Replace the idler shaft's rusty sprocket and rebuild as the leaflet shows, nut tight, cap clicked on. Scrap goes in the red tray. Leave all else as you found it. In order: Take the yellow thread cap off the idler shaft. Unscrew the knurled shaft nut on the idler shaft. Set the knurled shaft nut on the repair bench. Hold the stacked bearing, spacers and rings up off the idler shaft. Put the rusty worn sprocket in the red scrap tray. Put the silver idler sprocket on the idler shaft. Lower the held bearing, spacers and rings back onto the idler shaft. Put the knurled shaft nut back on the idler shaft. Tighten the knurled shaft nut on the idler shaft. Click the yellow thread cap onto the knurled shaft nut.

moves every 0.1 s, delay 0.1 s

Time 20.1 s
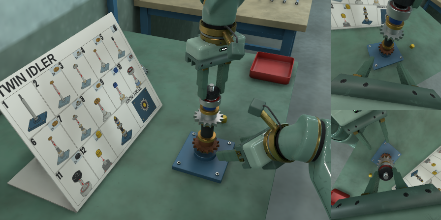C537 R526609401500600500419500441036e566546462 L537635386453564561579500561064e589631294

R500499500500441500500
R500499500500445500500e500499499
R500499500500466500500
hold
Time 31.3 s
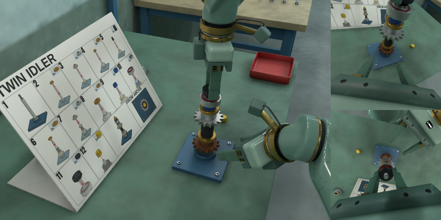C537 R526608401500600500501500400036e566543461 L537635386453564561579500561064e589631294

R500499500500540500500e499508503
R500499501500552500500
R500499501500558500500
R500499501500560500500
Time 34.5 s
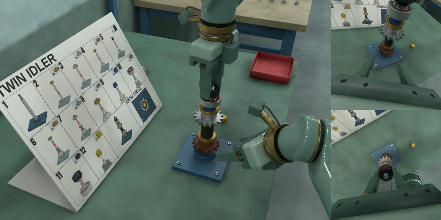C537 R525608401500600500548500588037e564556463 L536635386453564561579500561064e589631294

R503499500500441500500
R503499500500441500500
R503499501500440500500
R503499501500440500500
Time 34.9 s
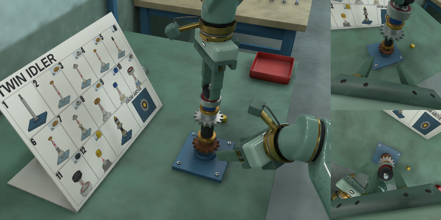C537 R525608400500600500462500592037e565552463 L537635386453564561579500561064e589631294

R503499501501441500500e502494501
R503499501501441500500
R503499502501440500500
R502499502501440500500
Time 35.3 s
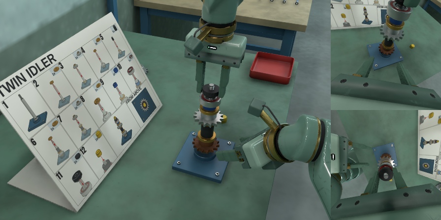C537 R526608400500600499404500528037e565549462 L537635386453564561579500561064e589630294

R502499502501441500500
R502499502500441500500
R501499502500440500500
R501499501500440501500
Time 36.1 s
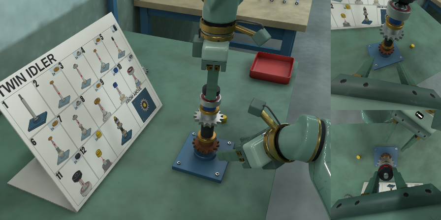C537 R526608401500600500492500400037e566543461 L537635386453564561579500561064e589630294

hold
R500499500500500500500
hold
R500499500500502500517
R501499500500512500500
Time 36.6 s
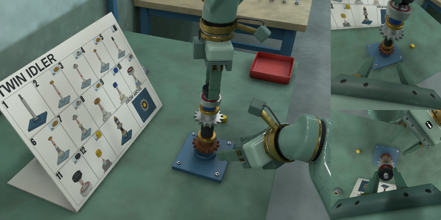C537 R526608401500600500503500400037e566543461 L537635386453564561579500561064e589630294

R501499500500524500500
R501500500500540500500
R500500500500553500500e499508503
R500500501500558500500
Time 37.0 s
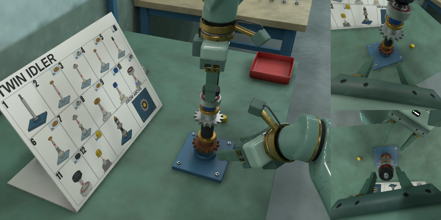C537 R526608401500600500467500405054e566543461 L537635386453564561579500561064e589630294

R500500500500559500500
R501499500500559500500
R501499500500559500500
R501500500500559500500
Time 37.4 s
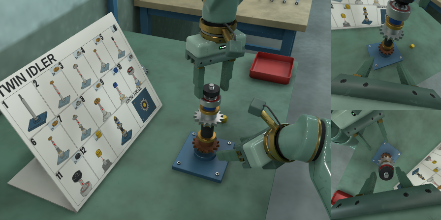C537 R526608401500600500406500466054e566546462 L537635386453564561579500561064e589630294

R500500500500559500500
R500499500500559500500
R501500500500559500500
R501500500501559500500
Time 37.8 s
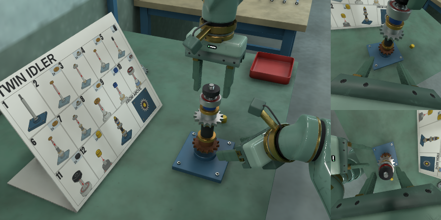C537 R526608401500600500415500552054e565549462 L537635386453564561579500561064e589630294

R501500500501559500500e498511500
R500499500500559500500
R500500501500559500500
R501500500500559500500
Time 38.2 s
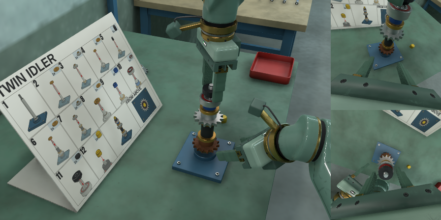C537 R526608401500600500488500599054e565553463 L537635386453564560579500561064e589631294

R501500500500559500500
R501500500500559500500
R500499500501559500500
R501500500501558500500
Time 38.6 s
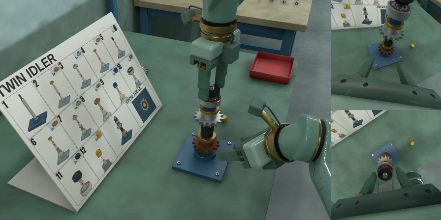C537 R526608401500600500570500571054e564557463 L537635386453564561579500561064e589630294

R501500499500558500500
R501500500500559500500e499516499
R500499501500553500470
R500500500500522500500
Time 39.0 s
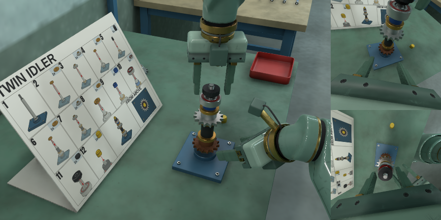C537 R526608401500600500599500490054e564563463 L537635386453564561579500561064e589631294

R501500499500488500500
R501499499500462500500
R502499499500446500500
R502499499500440500500
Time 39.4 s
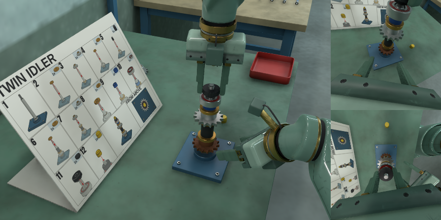C537 R526608401500600500600500494036e564563463 L537635387453564561579500561064e589631294

R502499499500440500500
R503499499500440500500
R503499499500439500500
R503499500500439500500
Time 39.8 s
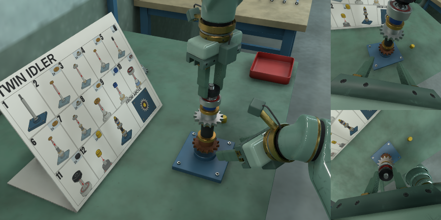C537 R525608401500600500567500574036e564557463 L536635386453564561579500561064e589631294

R504499500500439500500
R504499500500440500500
R504499500500440499500e501493499
R504499501500440499500e501495500
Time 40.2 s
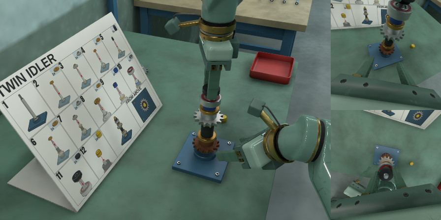C537 R525608401499600500484500599036e565552463 L536635386453564561579500561064e589631294

R504499501500440500500
R504499502501440500500
R503499502501440500500
R503499502501440500500
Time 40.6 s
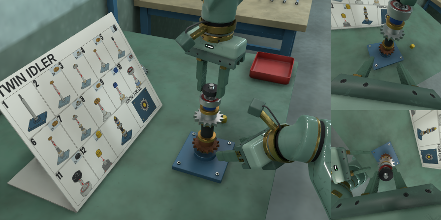C537 R526608400500600499413500549036e565549462 L536635386453564561579500561064e589630294

R502499502501440500500
R502499502501440500500
R502499502501439501500
R501499502500439501500
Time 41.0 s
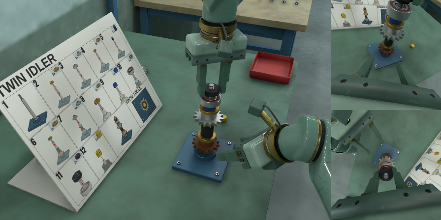C537 R526608400500600500407500462036e566546462 L537635386453564561579500561064e589630294

R501499502500440500500
R501497502500440500500
R500495501500444501500
R500495501500465501500
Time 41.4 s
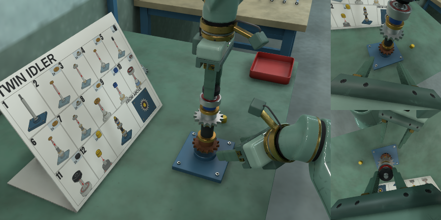C537 R526608401500600500472500404036e566543461 L537635386453564561579500561064e589630294

hold
R500495500500497500500
hold
hold
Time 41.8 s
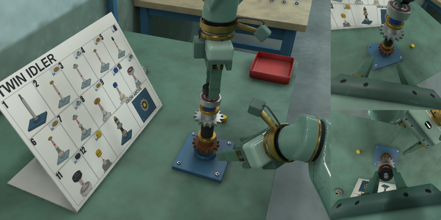C537 R526608401501600500503500400036e566542461 L537635386453564561579500561064e589630294

R500497500500511501518
R500499500500525501500
R501501501500537500500
R501501500500545500500
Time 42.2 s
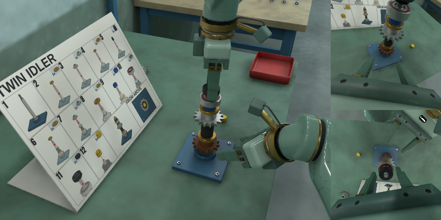C537 R526607401500600500485500401054e566542461 L537635386453564561579500561064e589630294

R501500500500548500500e498509502
R501500500500549500500
R501500500500549500500
R500500500500549500500
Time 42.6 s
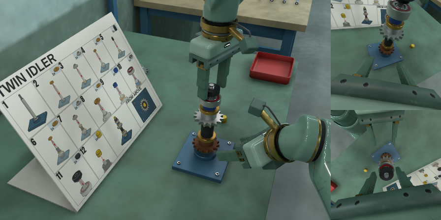C537 R526607401500600500424500435054e566545462 L537635386453564561579500561064e589631294

R501500500500550500500
R501500500500550500500
R501499500500549500500
R500499500500544500470
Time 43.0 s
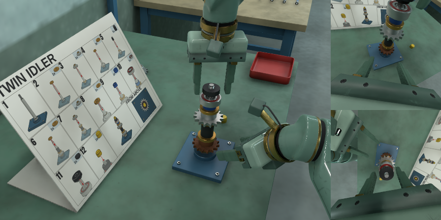C537 R526608401500600500400500505054e565547462 L537635386453564561579500561064e589631294

R500500500500517500500
R500500500500486500500
R502499500500465500500
R502499500500455500500
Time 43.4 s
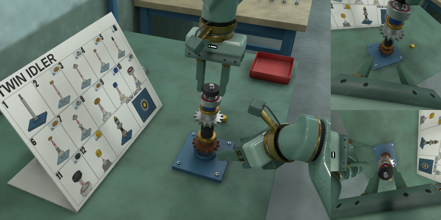C537 R526608401500600500405500531037e565548462 L537635386453564561579500561064e589631294

R502499500500450500500
R502499500500449500500
R502499500500450500500
R502499500500450499500
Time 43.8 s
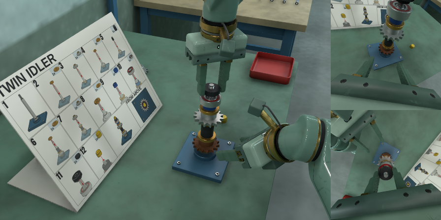C537 R526607401499600500408500461037e566545462 L537635386453564561579500561064e589631294

R502499500500450499500
R502499500500450500500
R502497500500450500500
R502495500501454500500
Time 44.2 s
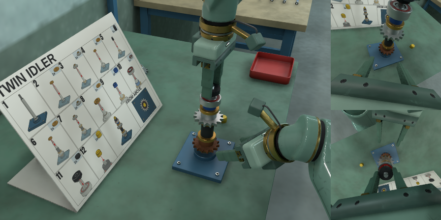C537 R526607401499600500460499408037e566543461 L537635386453564561579500561064e589631294

R503496500501471500500
hold
hold
R502499500500500499500
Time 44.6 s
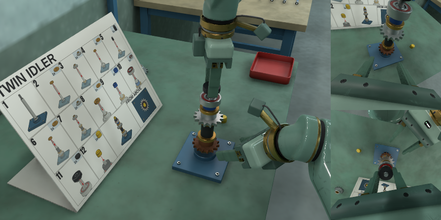C537 R526607401499600500503500400037e567541461 L537635386453564561579500561064e589631294

hold
hold
R502492500 L498500504
R502485500 L495501508
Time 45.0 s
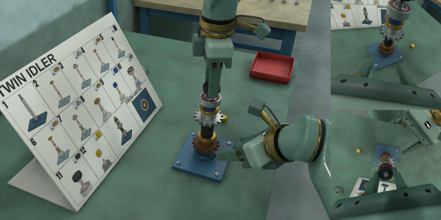C537 R526607401500600500503500400037e567542461 L537635386453564561579500561064e589631294

R501476502500501500500 L492502513
R500470505500502500500 L489504517
R498471516500508500500 L486505519
R495479526500515500500 L485505519
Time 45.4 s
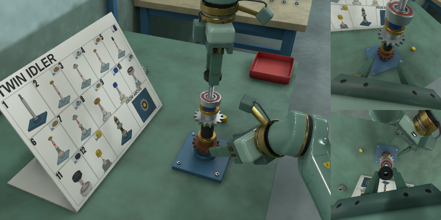C537 R526597402500600500502500400037e568537461 L533636392453564560579500561064e586631299

R493495532500524500500 L485504519e493500519
R493510534500533500500 L487504518e494500519
R493525532500538500500 L490503514e495499514
R494535528500541500500 L493502509
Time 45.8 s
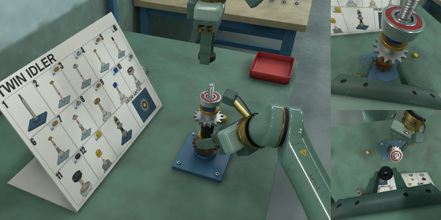C537 R523595415500600500467500406037e572536469 L526638400453564560579500561064e582630307

R495541523501541500500 L497500505
R496544521501541500500 L500499501500500500460
R497545519500540500500 L501499499500500500460
R498547517500540501500e500535512 L500499499500500500460
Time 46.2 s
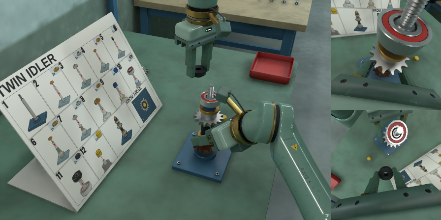C537 R520612426500600501418501443037e572547476 L524639403453565561579500561056e581630310

R498547516500539501500e501535510 L501499501500500500490
R498545515500536501500 L501499501501500500490
R498538511500529501500 L501499501501501500490
R499533508500523500500
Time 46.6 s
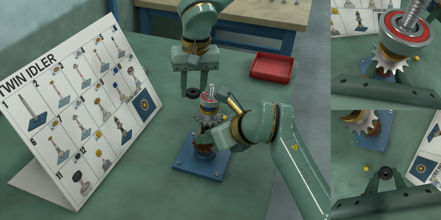C537 R519633433500600500400500497037e572561480 L524639402453564560579500561042e581630310

R499529507500518500500
R499528506500514501500
R500526504500510501500
R501523502500505500500
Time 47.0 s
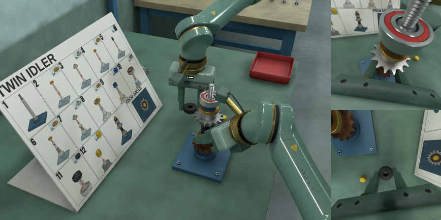C537 R518647436500600500404500527037e572570480 L524639402453565561579500561042e581630310

R500516500
R500510500
hold
hold
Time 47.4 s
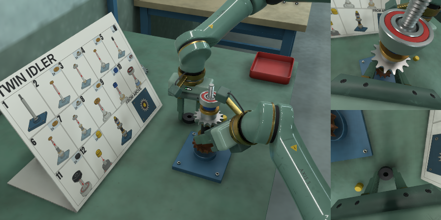C537 R518655436500600500405500531037e572574478 L524639402453564561579500561042e581630310

L501497501
L501493501
L501486501
L501478501
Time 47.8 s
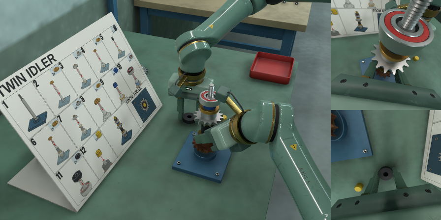C537 R518655436500600500405500531037e572575479 L524638402454565561580500561042e580629310

L501472501
R501503500500500500519 L501468500e490493508
L501464500
R501501500 L501464500
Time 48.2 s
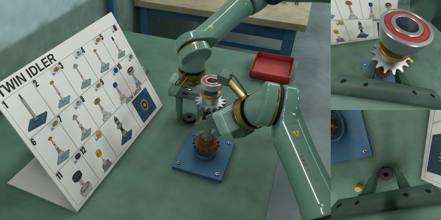C537 R518655436500600500405500531056e572575479 L524627402454565561580500560042e576627311

R501491500 L501465500
R501484500500501500500 L501465500
R503478498499503501500 L501465500e486488510
R507475494497507501500 L500467500
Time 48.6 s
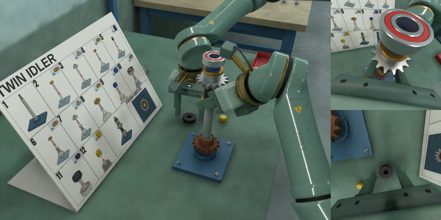C537 R518651436500600499405500532056e572573479 L524613402454565561580500560042e570621315

R516475486493518504503 L500469499
R524479478489530507500 L501473499
R530483473487538510500 L501479499
R531486470487542513500 L500484497
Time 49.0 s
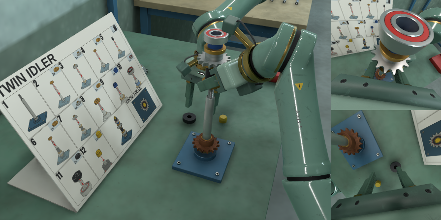C537 R526641429490599489421499562059e578571487 L524601402454565561580500560042e564615318

R529488468488544516500 L499488491e497496498
R525489468490543517500 L498490485
R518490471494537516500 L497493482
R512493474497531513500e470485468 L497495481
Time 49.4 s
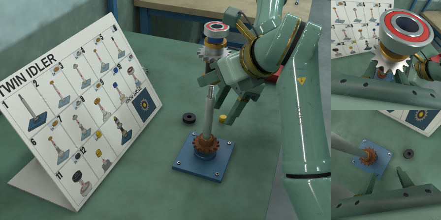C537 R537636416459591490474499597059e583576492 L523597398454564561580500560042e562613317

R510494475498528512500e458449451 L497497482
R508494476500529513500e455435425 L497497479
R505496474502534514500e462453406 L497497475
R501498470504537514500e475481400 L496498471
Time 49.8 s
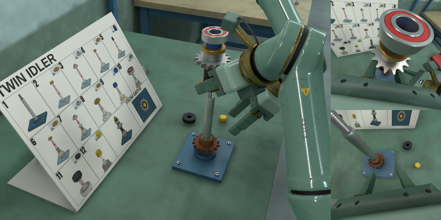C537 R541634406442581511518500598059e567560470 L521596389454565561580500560042e562613310

R496500467506536513500e489494401 L495498470
R493501468507531511500e501498412 L495498468
R493501476505520507500e506502440 L495498467
R496501486503511504500e505505469 L495498468
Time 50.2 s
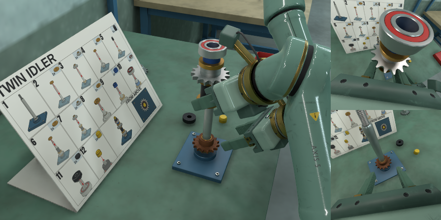C537 R538634393442566547563500578059e561555428 L519596376454564561580500560042e564613299

R499501495e502505488 L495499469
R500500498 L494499468
L494498467
L495498467e512499480
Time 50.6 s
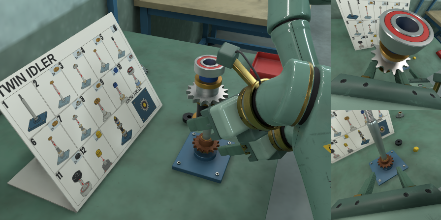C537 R537635390443564552568500574059e562556420 L516596362454564561580500560042e569613288

L496498469e512500482
L496499472
L496498476
L497498480
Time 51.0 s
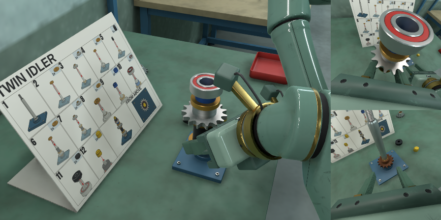C537 R537635390443564552567500574059e562556420 L514596348454564561580500560042e574612279

L498498487
L500498493
hold
hold
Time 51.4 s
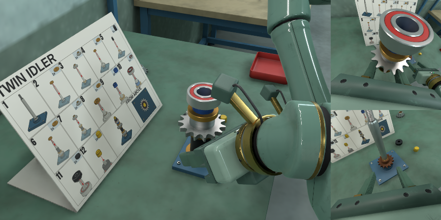C537 R537635390443564552567500574059e562556420 L513596343454564561580500561042e577611275

L501498500
hold
hold
L502497501
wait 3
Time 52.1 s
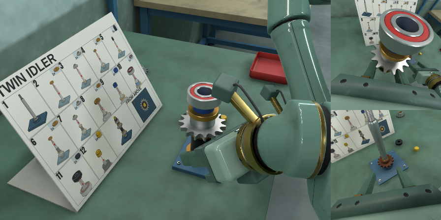C537 R537635390443564552567500574059e562556420 L513596344454564561580500560042e577611275

R498501503
R495502506
R491504510
R487506514
R485507516
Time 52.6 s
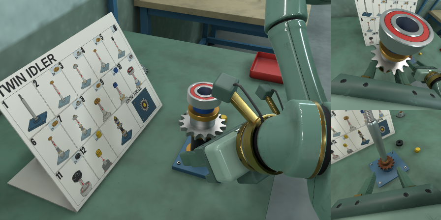C537 R535636392443564552567500574059e561557422 L513596344454564561580500560042e577611275

R485506516
R485506515
R487506514
R490505511
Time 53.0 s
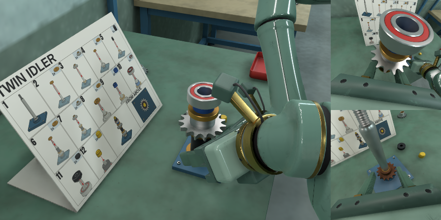C537 R528639399444564552567500574059e560559428 L513596344454564561580500560042e577611275

R493503507
R497501504
hold
hold
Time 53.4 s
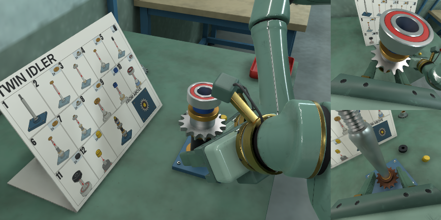C537 R524641403444564552567500574059e560560431 L513596344454564561580500560042e577611275

R501499500500500500460
R501499500500500500460
R501499500500500500462
hold
